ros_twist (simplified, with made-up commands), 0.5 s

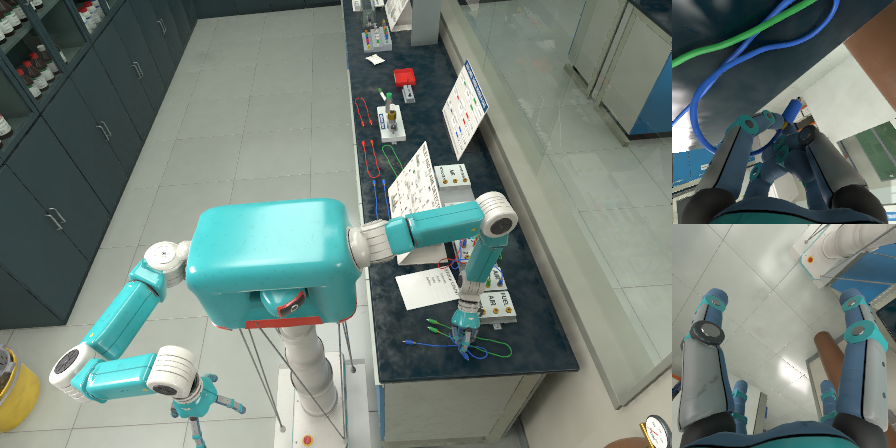R 401 -120 1290, 0 0 -100, 0 100 0, 126, tips 0 -73 123, 72 0 123, 0 72 123, -72 0 123. L 121 529 919, 66 -19 -72, 11 98 -16, 0, tips 0 -17 96, 10 0 123, 0 17 69, -6 0 122. Base. Camera 731 227 2226, -67 -5 -74, 3 100 -8

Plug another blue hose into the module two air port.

right_twist: {linear: {x: 0.000, y: 0.000, z: 0.000}, angular: {x: 0.00, y: 0.00, z: 0.00}}
right_gripper: {position: 0.126}
right_thumb: {thumb_x: 0.000, thumb_y: 0.000, thumb_z: 0.000}
right_index: {index_x: 0.000, index_y: 0.000, index_z: 0.000}
right_middle: {middle_x: 0.000, middle_y: 0.000, middle_z: 0.000}
right_ring: {ring_x: 0.000, ring_y: 0.000, ring_z: 0.000}
left_twist: {linear: {x: 0.060, y: 0.154, z: 0.054}, angular: {x: -0.54, y: 0.13, z: 1.10}}
left_gripper: {position: 0.000}
left_thumb: {thumb_x: 0.000, thumb_y: 0.000, thumb_z: 0.000}
left_index: {index_x: 0.000, index_y: 0.000, index_z: 0.000}
left_middle: {middle_x: 0.000, middle_y: 0.000, middle_z: 0.000}
left_ring: {ring_x: 0.000, ring_y: 0.000, ring_z: 0.000}
cmd_vel: {linear: {x: 0.000, y: 0.000}, angular: {z: 0.000}}
